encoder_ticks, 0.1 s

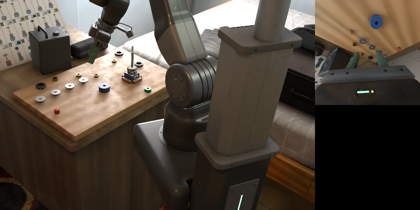R joints -14 43 86 33 43 96, 565 149 146, 11 40 -91, -96 26 1, 50. Torso joints 453. Base. Camera -689 450 797, 75 -35 -55, -38 -92 6
1894,2543,3032,2421,2534,3139,50,453,0,0,2048

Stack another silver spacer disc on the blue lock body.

1851,2603,2996,2443,2535,3058,50,453,0,0,2048
